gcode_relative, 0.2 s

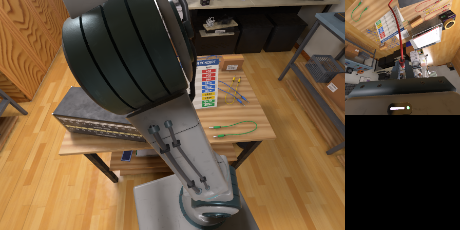R 550 94 1518, 50 -34 -79, 58 82 1, 13. Base. Head -17 54. Camera -6 129 1608, 56 -17 -81, -29 -96 0

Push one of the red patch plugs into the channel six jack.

G91 G1 X-25.9 Y49.3 Z0.1 A0.0 B0.1 C0.2 S0.0
